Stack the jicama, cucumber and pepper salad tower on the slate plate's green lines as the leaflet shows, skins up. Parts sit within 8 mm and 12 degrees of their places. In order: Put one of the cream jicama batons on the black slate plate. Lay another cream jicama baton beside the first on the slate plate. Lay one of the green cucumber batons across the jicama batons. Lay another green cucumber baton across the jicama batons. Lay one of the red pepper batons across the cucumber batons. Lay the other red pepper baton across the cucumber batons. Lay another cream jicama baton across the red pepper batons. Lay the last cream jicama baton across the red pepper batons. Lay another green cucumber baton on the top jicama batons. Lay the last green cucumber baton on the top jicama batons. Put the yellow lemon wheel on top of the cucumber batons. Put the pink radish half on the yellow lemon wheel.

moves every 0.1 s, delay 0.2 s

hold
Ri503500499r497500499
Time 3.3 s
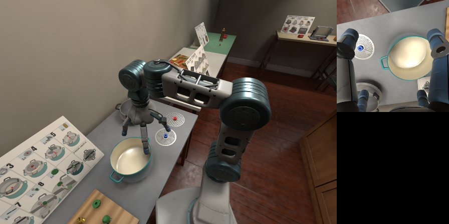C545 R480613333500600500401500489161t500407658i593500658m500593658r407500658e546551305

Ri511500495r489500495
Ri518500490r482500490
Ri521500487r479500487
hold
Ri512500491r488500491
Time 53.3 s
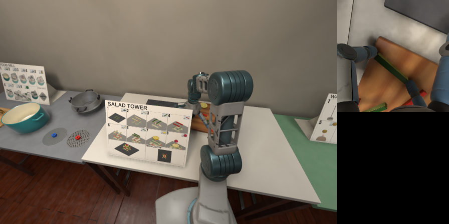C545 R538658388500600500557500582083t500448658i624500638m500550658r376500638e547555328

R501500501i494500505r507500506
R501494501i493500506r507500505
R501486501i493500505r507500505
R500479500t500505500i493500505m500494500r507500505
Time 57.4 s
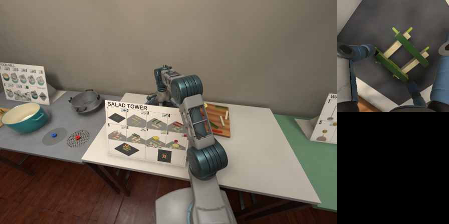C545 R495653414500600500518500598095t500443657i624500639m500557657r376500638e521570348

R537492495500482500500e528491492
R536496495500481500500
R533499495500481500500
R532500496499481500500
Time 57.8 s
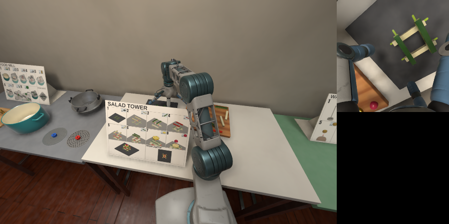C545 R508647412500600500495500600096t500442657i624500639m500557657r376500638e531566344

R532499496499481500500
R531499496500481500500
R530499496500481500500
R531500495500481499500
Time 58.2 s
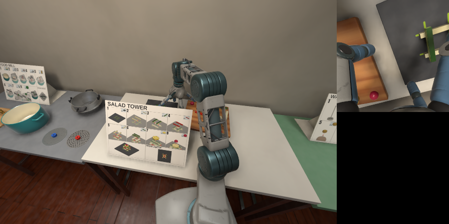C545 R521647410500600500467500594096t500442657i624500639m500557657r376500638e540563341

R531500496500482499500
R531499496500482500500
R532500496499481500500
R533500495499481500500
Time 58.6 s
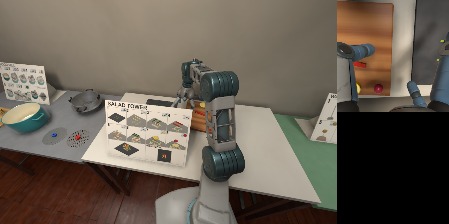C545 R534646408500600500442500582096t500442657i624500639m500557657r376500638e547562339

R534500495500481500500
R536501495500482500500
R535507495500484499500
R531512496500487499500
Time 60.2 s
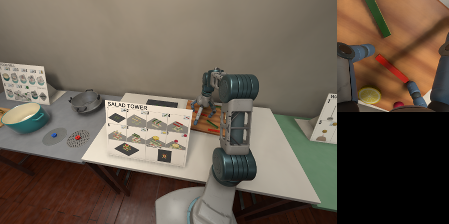C545 R560659405500600500413500549096t500442657i624500639m500557657r376500638e560564339

Rt500512500m500488500
Rt500502500m500496500r501500501
Rt500502499i497500503m500494499r504500504
Ri494500505r506500505
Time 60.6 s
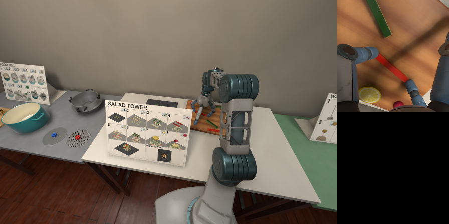C545 R560658405500600500413500549081t500451658i624500639m500551658r376500638e560564339

R500503500t500505500i493500506m500492499r507500506
Rt500505500i494500505r507500505
R500499500i494500505r507500505
R500492500r507500505
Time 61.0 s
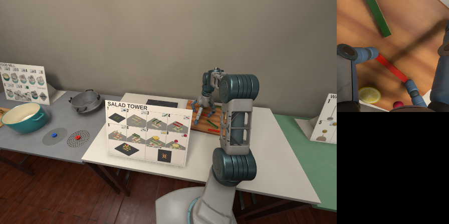C545 R560659405500600500413500549080t500451657i617500644m500550657r383500644e560564339

R500484500i498500501r506500504
R500478500i501500499r505500503
R499481500
R500490500
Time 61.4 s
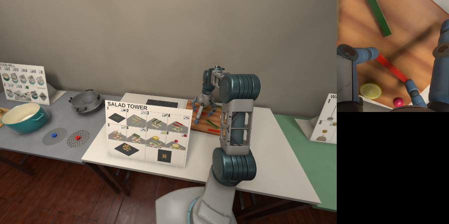C545 R560653404500600500413500549080t500451657i614500647m500549657r391500649e560562337

hold
hold
hold
R486497501500499500500
R471494502500497500500
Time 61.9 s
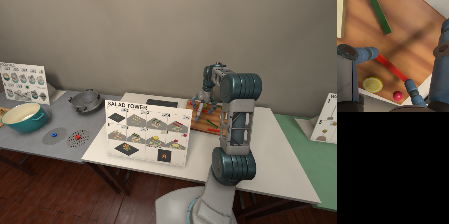C545 R560650404500600500413500549080t500451657i615500646m500549657r393500650e560562336

R457494502500495499500
R451496502500494500500
R448498502500494500500
R448498503500493500500
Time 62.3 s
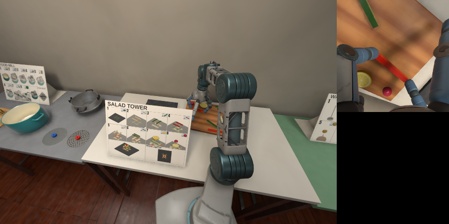C545 R547648405500600500410500544080t500451657i615500646m500549657r393500650e552561337

R448498503500493500500
R448498503500492500500
R448498502500492500500
R447498502500493501500
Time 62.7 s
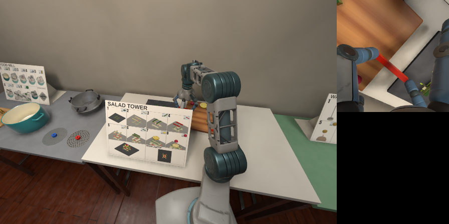C545 R525647406500600500406500535080t500451657i615500646m500549657r393500650e541563340

R447498502500493501500e474511509
R448499503500493500500
R451502503500494500500
R456507502500495500500
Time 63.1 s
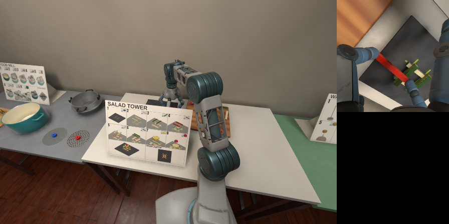C545 R503646407500600500403500525080t500451657i615500646m500549657r393500650e529567343

R470514501
R486519501
R496517501501500501500
R499511500t500503499m500495499
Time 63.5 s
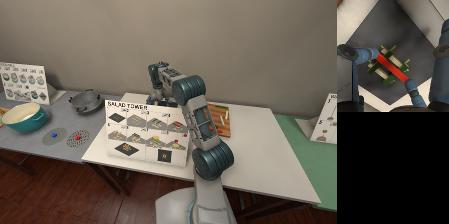C545 R487650408501600499402501519080t500451657i615500646m500549657r393500650e520572347

R500505500t500501500m500498500
Rt500499500m500501500
Rt500497500m500503500
Rt500495500m500505500
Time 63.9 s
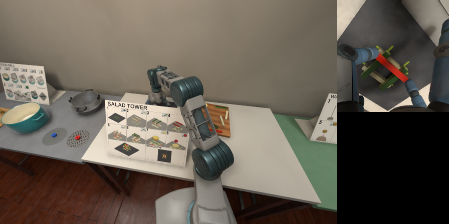C545 R486655409500600500402500519081t500450657i615500646m500550658r393500650e520572347

Rt500494500i504500496m500506500r492500495
Rt500496500i507500495m500504500r489500493
Ri507500494r489500492
Ri506500495r491500493
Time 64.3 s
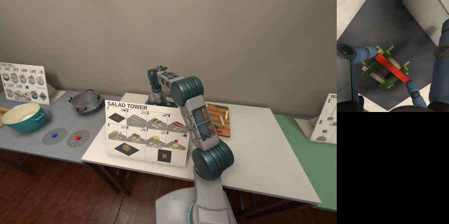C545 R486655409500600500402500519092t500445657i616500645m500555658r389500648e520572347

Rr494500494
hold
Ri501500499r498500498
hold
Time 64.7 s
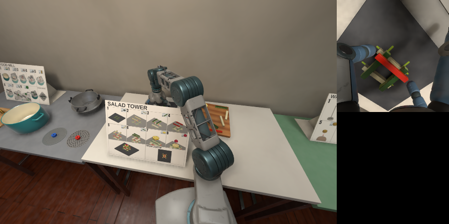C545 R486655409500600500402500519093t500444657i623500639m500556658r377500639e520572347

R500497499t500499500m500502500
R503485499
R508472497m500501500
R525474493
R542484489
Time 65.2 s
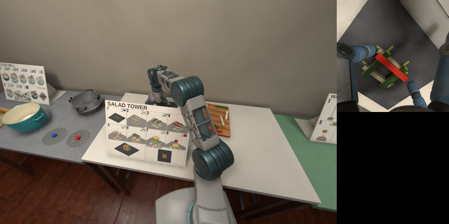C545 R487651408500600500402500519095t500443657i623500639m500557658r377500639e521570345

R551493487499501500500
R551498485
R551501485
R551501486
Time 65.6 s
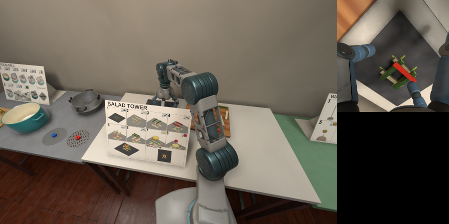C545 R504645404500600500402500520095t500443657i624500639m500557658r376500639e534562338

R552500486500501500500
R551500485
R551501483
R551501482499501499500
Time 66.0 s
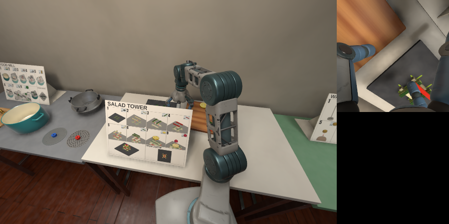C545 R526645397499600501402499520095t500443657i624500639m500557658r376500639e548557330

R549501480
R548501478
R547501474500501500500e527494475
R545500472
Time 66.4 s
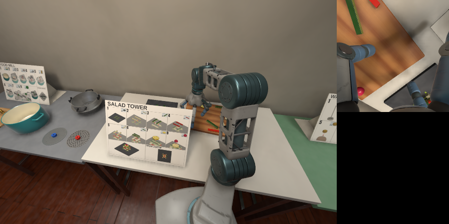C545 R547645389500600500402500521095t500443657i624500639m500557658r376500639e559554321

R543501468
R539503467
R533508471499501499500
R526512478
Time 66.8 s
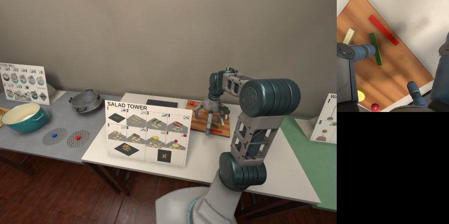C545 R566646377500600501402499522095t500443657i624500639m500557658r376500639e568552308

R514509488
R505503496
R501500499
R500500500
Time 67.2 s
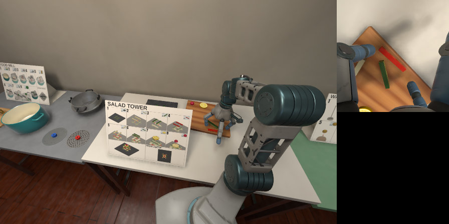C545 R575650369500600500403500523095t500443657i624500639m500557658r376500639e571551304

R500502500
R499512500
R499523499
R500523499
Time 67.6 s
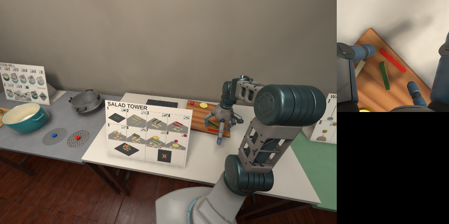C545 R575652369500600500403500523095t500443657i624500639m500557658r376500639e571552306

R500516499
R500508499
hold
Rt500512500m500488500
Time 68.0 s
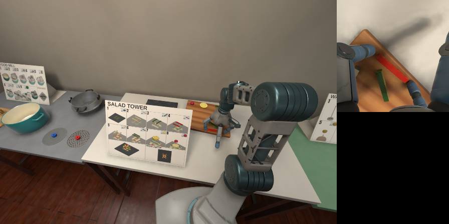C545 R575659368500600500403500523095t500443657i624500639m500557657r376500639e571553309

hold
Rt500512500m500488500
Rt500501500m500497500
Rt500502499i497500502m500493499r503500502
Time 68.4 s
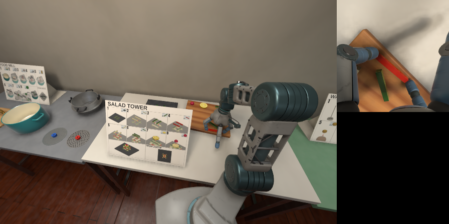C545 R575658368500600500403500523081t500451658i623500639m500552658r377500639e571553309

Ri495500505r505500505
Rt500504499i493500506m500492499r507500506
Ri493500505r507500505
R501499500
R501492500i495500504r505500504
R500484500t500504500i494500504r506500504
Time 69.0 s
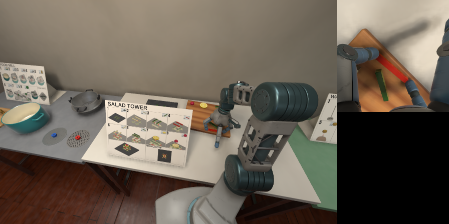C545 R575659368500600500403500522080t500451657i616500645m500551657r384500645e571553309

R500478500i493500504r507500504
R500481500i498500502r502500502
Ri497500502r503500502
R500498500
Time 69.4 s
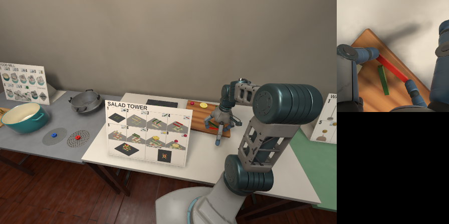C545 R575652368500600500403500523080t500451657i609500650m500550657r391500650e571551305

Ri500500499r500500499
Ri500500499r500500499
R493498505
R482496513
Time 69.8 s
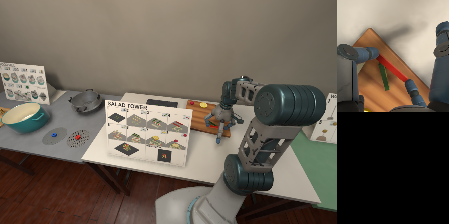C545 R575650368500600500403500523080t500451657i608500650m500550657r392500650e571551305

R470495522
R462496528
R457497531
R455498532500499501500
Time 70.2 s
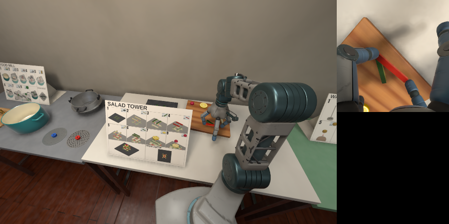C545 R566649375501600500403501523080t500451657i607500650m500550657r393500650e566552312

R455498532
R455499530
R454499529501499500500
R453498529
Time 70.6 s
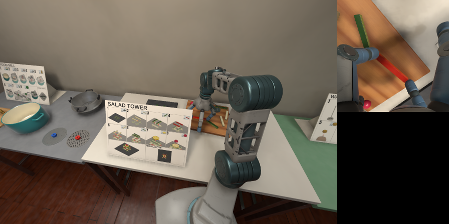C545 R547648388500600499402500522080t500451657i607500650m500550657r393500650e556556324

R453498528
R453499527501499500500
R453499527
R452498527
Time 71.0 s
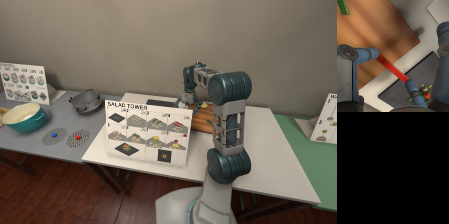C545 R527647400500600499402500521080t500451657i607500650m500550657r393500650e544561336

R452498526
R452499525500499500500
R453501525
R455504525
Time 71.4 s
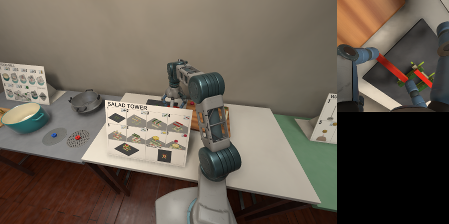C545 R507646412500600499402500520080t500451657i607500650m500550657r393500650e530569347

R464510520
R477517512
R490519506
R497515502
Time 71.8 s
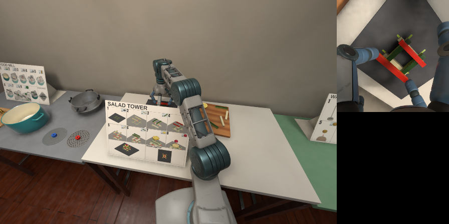C545 R490649421501600499402501519080t500452657i607500650m500550657r393500650e517581355

R500509501t500502500m500497500
R500503500t500501500m500501500
Rt500498500m500502500
R500500500t500496500m500504500
